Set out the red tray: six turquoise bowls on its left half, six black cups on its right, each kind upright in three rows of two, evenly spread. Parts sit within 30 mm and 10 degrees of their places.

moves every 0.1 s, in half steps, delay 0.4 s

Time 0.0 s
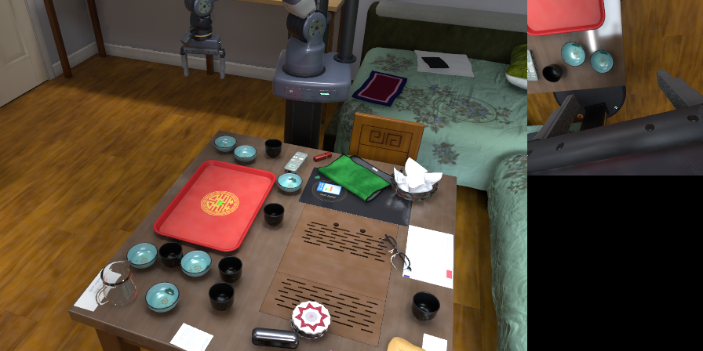C537 R449656596500600499401500515110e506546631

hold
B499499502
B495495507
B489490514
B484485522
B480480529
B475475535
B471470541
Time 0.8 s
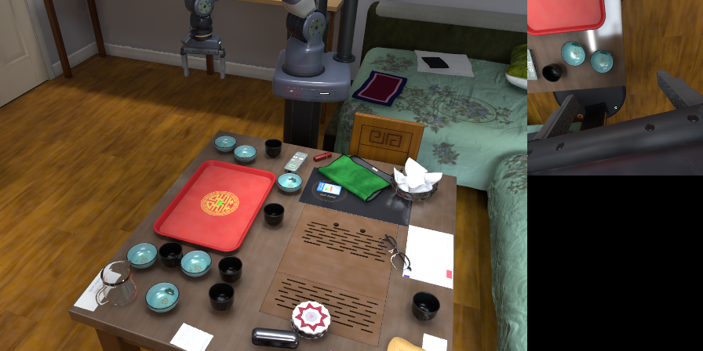C537 R449656596500600499401500513110e506546632

B467465548
B464462553
B460458558
B458456562
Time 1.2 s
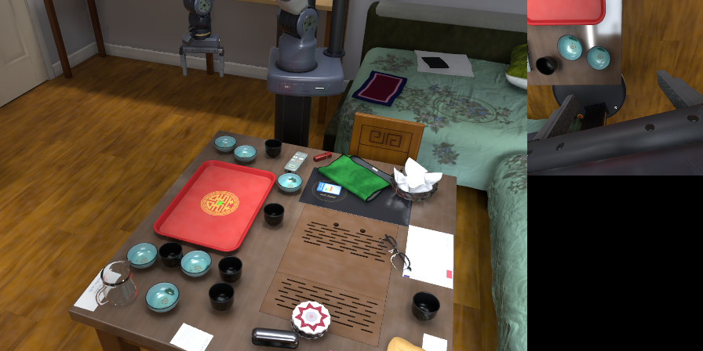C537 R448656599500600499400500504110e501546639

B455453566
R500500500 B453450569
B452448570
B452448571
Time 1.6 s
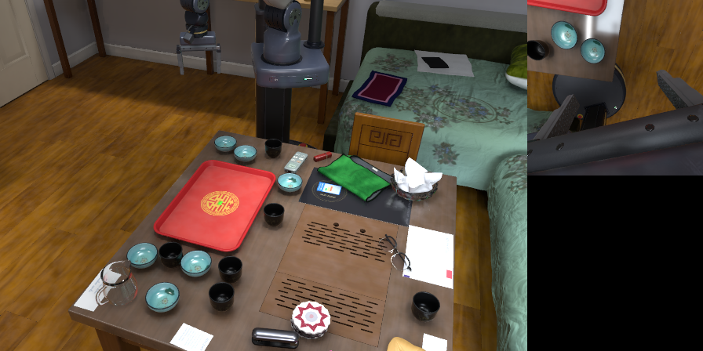C537 R445656603500600499401500488110e492546651

B452447572
B451446573
B451447573
B452449571
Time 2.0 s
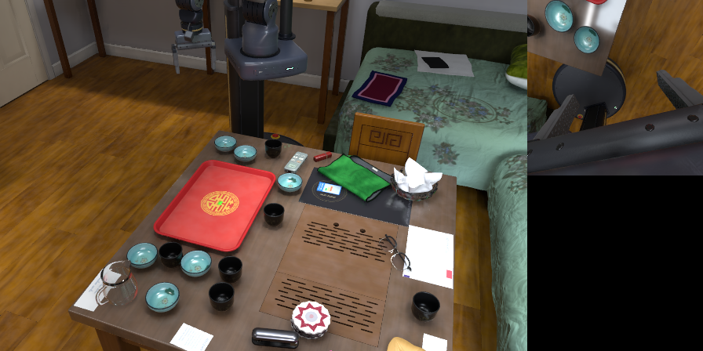C537 R440656608500600499406500467110e476546664

B454451567
B456453565
B458455562
B461459557
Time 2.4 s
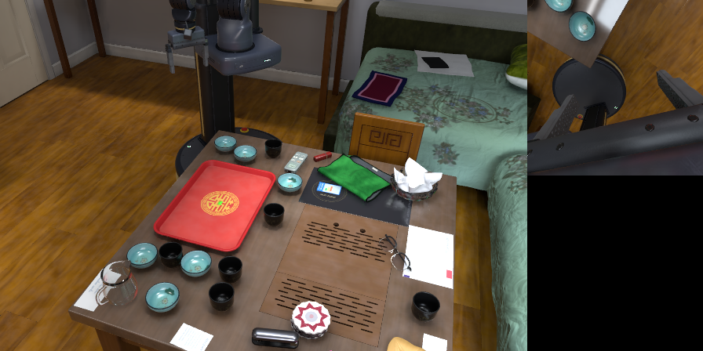C537 R435656611500600499415500447110e457546674

B464462552
B468467546
B472472540
B476476534
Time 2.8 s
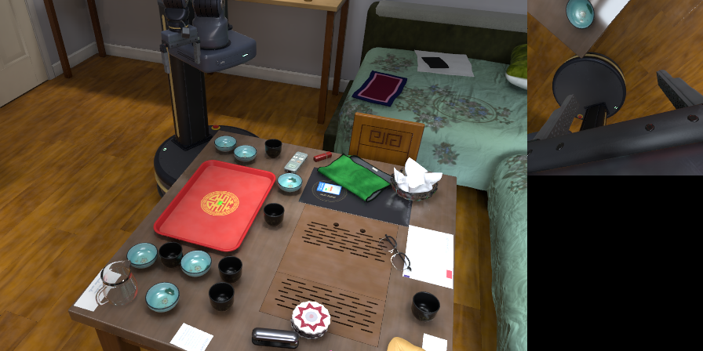C537 R429656613500600499427500432110e439546679

B481481528
B485485521
B490491513
B496496506
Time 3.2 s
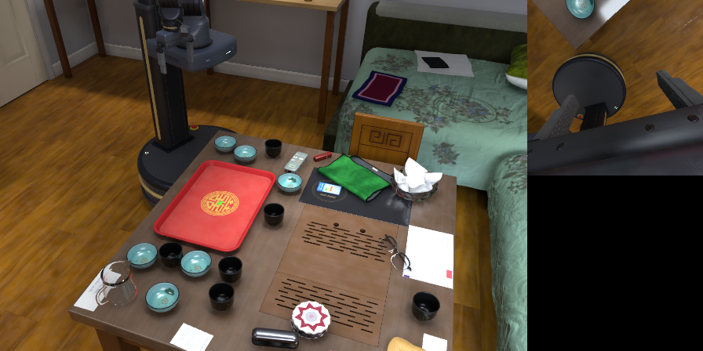C537 R425656614500600499436500423110e425546681

B500497502
B501493501
B502486502
B503480504
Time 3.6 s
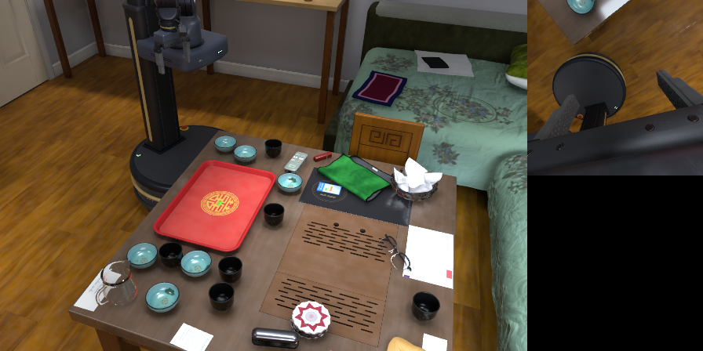C537 R423656614501600499441500419110e418546681

B504474505
B505468506
B506462507
B506457508
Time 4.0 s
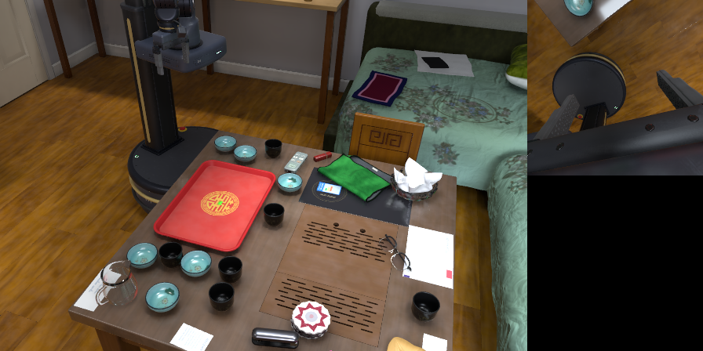C537 R422656611500600499441500419110e417546678

B507452509
B508448510
B509444511
B509440511
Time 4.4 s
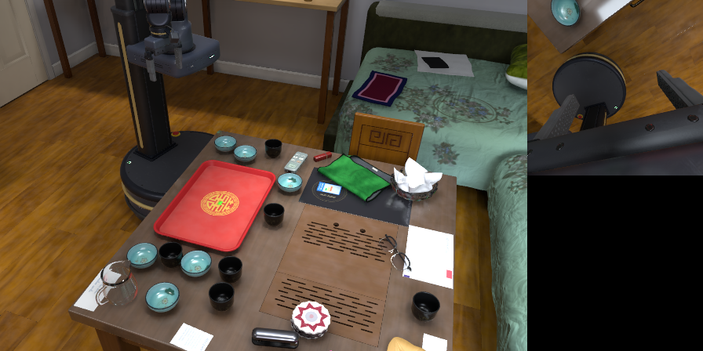C537 R418656598500600499443500418110e411546666

B509436512
B510434512
B511431513
B511430513
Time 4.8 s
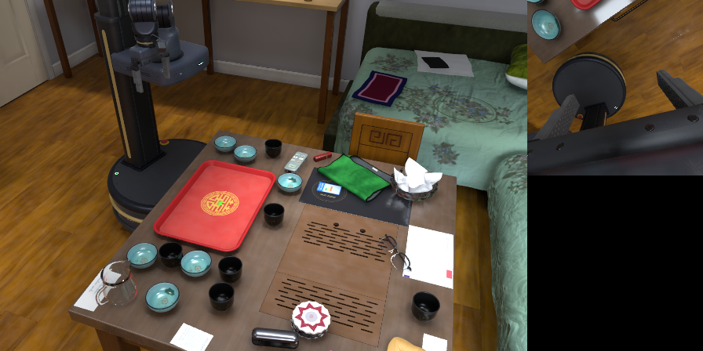C537 R411656577500600499446500416110e403546647

B511428514
B511427514
B511427514
B511428514
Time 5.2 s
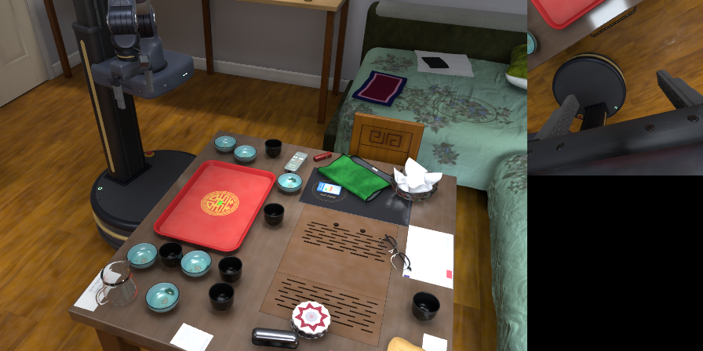C537 R403656551500600499449500414110e392546621

B511429513
B511431513
B511433513
B510435512
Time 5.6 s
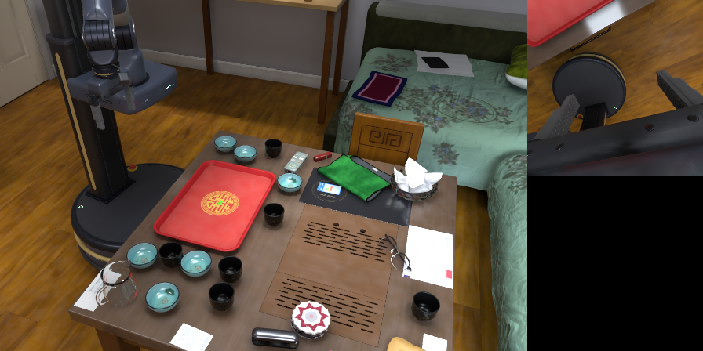C537 R395656523500600500452500412110e382546592

B509438511
B509441511
B509446511
B508450510
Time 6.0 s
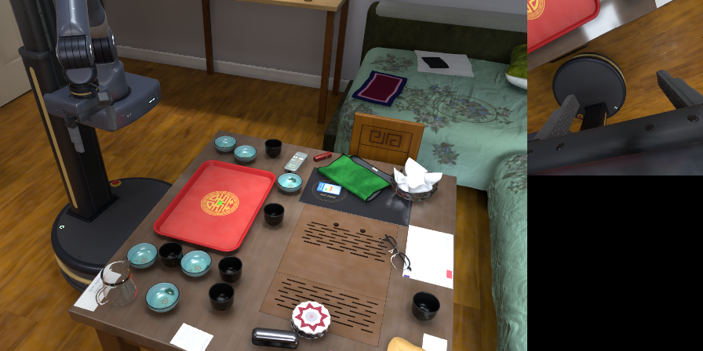C537 R390656496501600500456500410110e374546564

B506455508
B505460507
B505466506
B505471506
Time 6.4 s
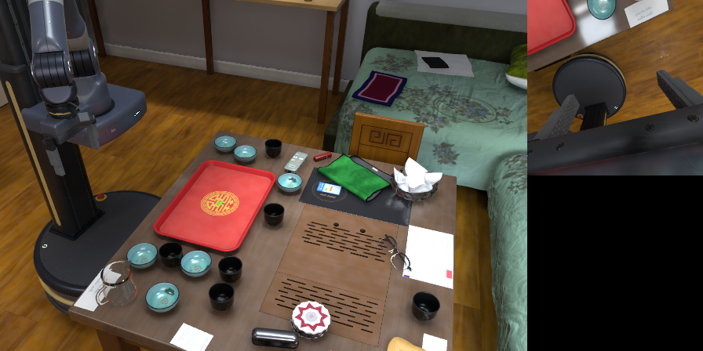C537 R386656473501600500459500409110e367546540

B504478505
B502484503
B501490502
hold
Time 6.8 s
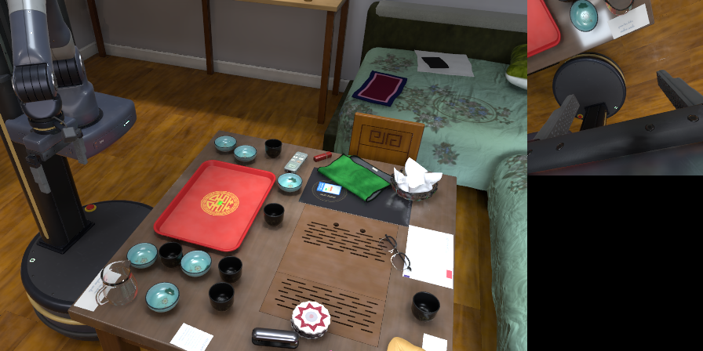C537 R383656458501600500461500408110e363546523

hold
hold
hold
hold
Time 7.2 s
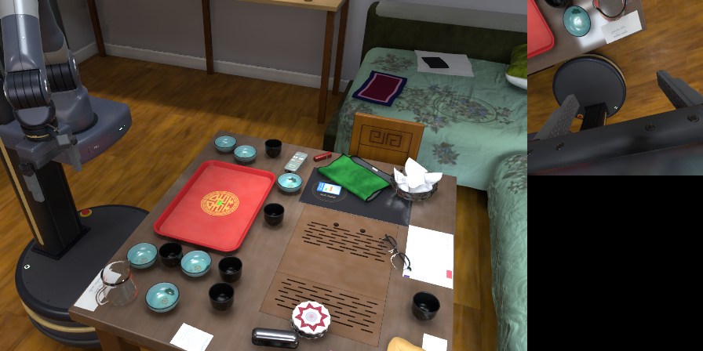C537 R383656452501600500462500408110e362546516

R520522490500506500488
R541548479501510502500
R559566470501514502500
R565572469500516500500
R567574468499518498500
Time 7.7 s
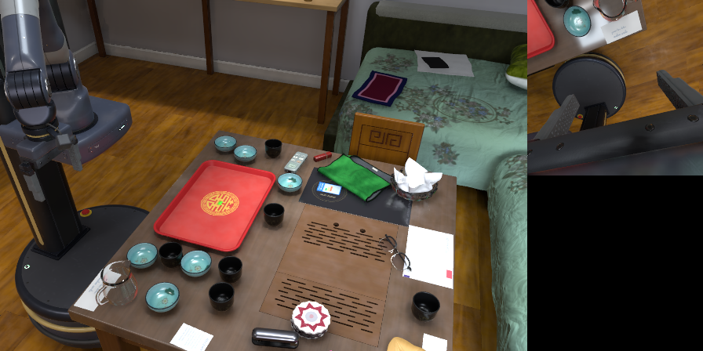C537 R383656452501600500462500408110e362546516

R569574467499518498500
R570574466499518498500
R568572465497516499500
R568572465497516499500
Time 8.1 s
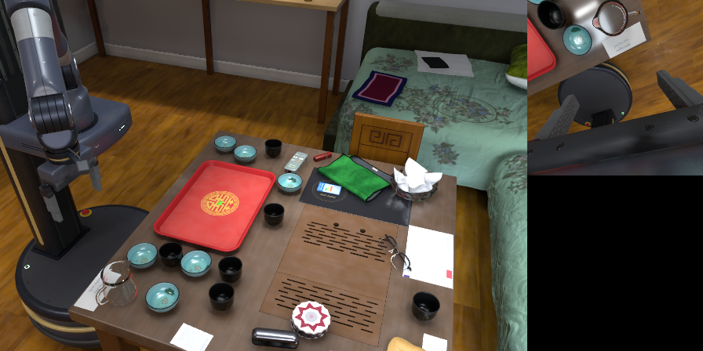C537 R394669447499600501453500412107e370554504

R569572467500518500500
R570572466500518500500
R570570466499516498500
R569568464499516498500
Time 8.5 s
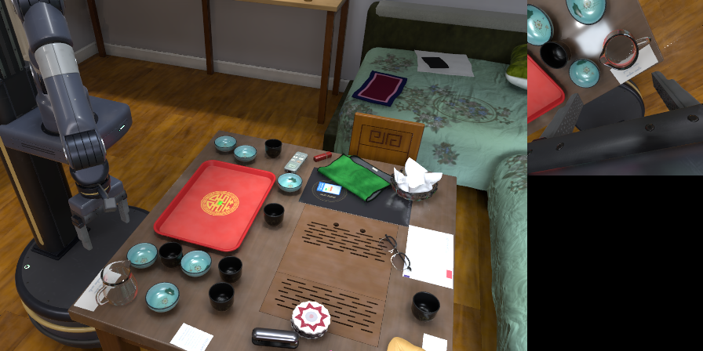C537 R409686439500600500441500419098e382567491

R566564466499516498500
R554550473497514499500
R536532482497510499500
R517514489
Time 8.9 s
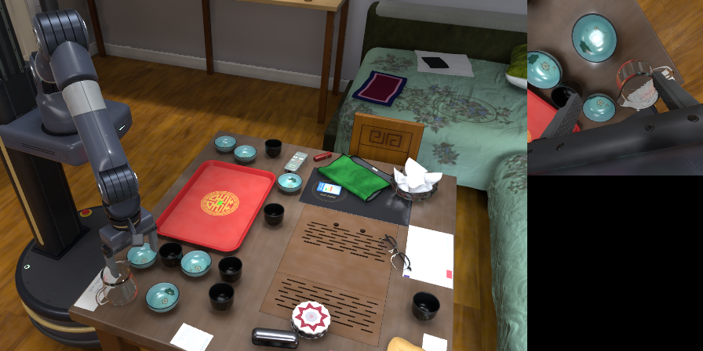C537 R425701432499600501431500427098e393584483

hold
hold
hold
hold
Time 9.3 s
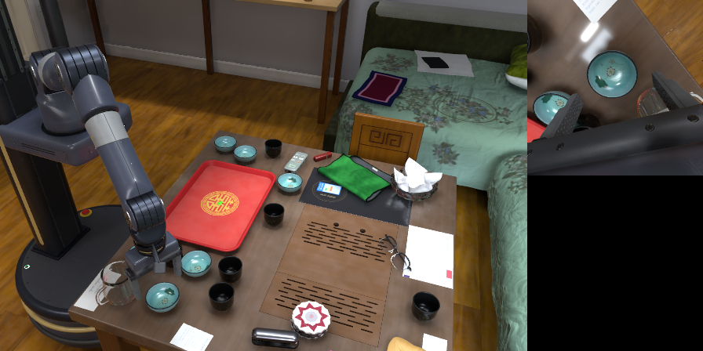C537 R437713426499600500424500435098e400600479

hold
hold
R498496501
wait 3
R499522503
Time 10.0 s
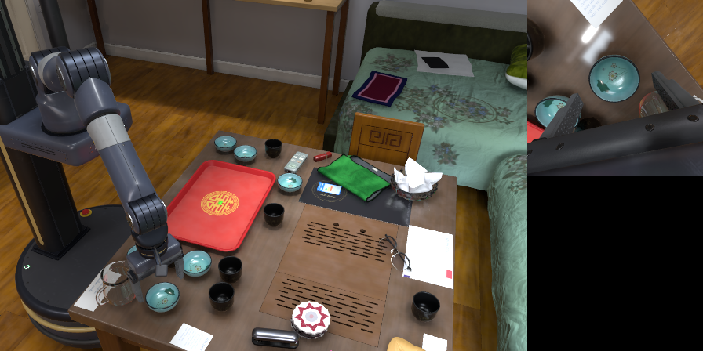C537 R437713425500600500424500435098e400601478

R499546503
R499554503
R498544501500500500478
R498526501
R498510501
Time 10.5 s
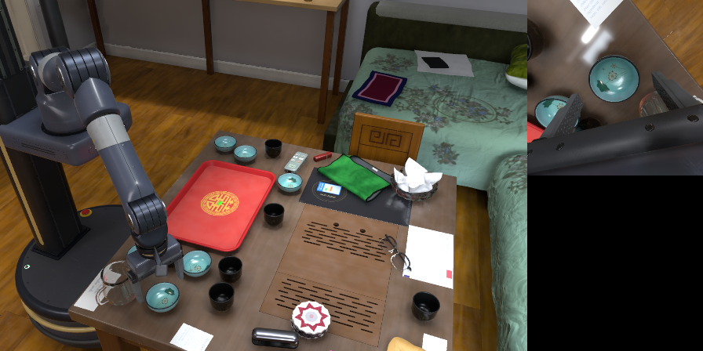C537 R437715426500600500424500435098e400602478

hold
hold
hold
R498498501499500498493
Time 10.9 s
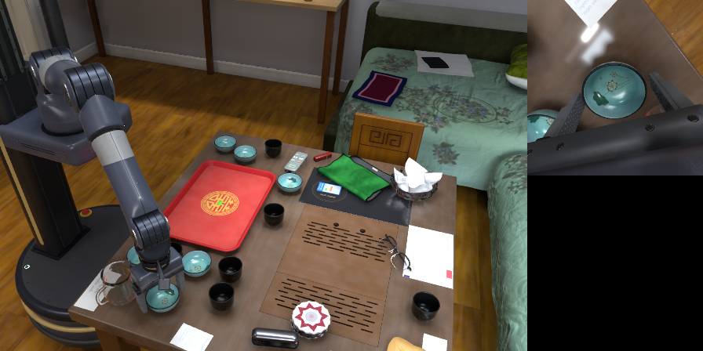C537 R437725426499600500424500435086e401609476

R498498501499500498504
R498498501500500500500
hold
hold
R499466503
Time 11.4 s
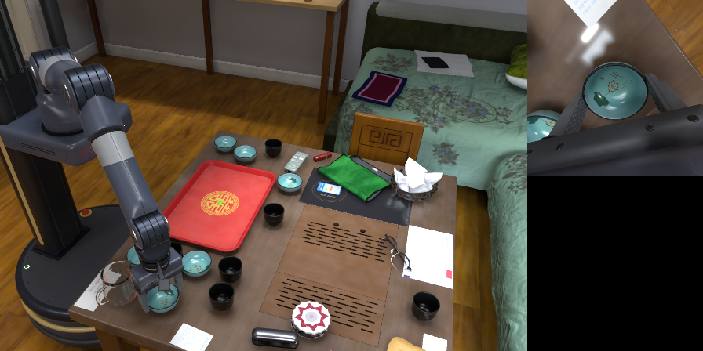C537 R437725426500600500424500435081e401609476

R500434507
R503418531
R505428561
R508454585
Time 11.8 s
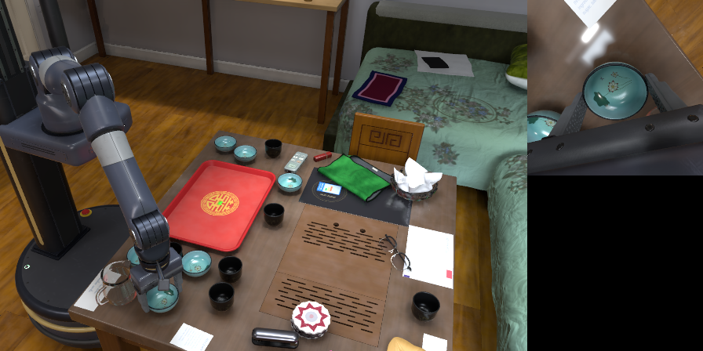C537 R437725426500600500424500435081e401609476

R509480601
R508494608
R509496610
R508498608
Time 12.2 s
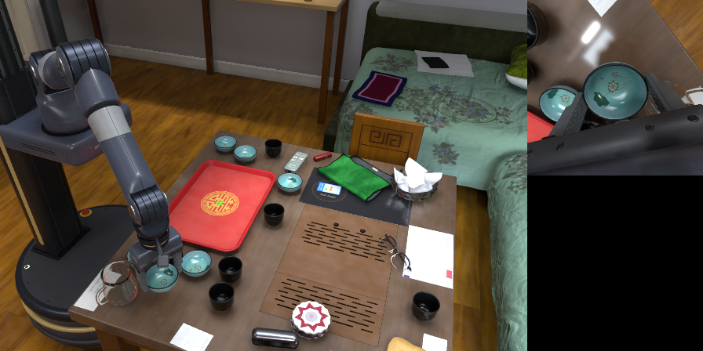C537 R438710432500600500424500435081e401594482

R507498606
R508498608
R510498607
R509498610
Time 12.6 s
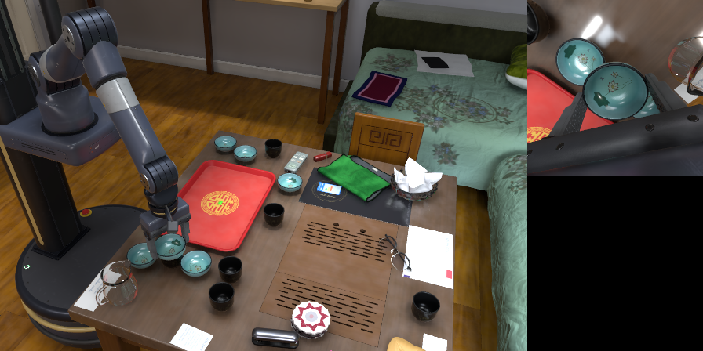C537 R440708455500600500424500435081e404583493

R508498608
R507498606
R507498606
R510498607
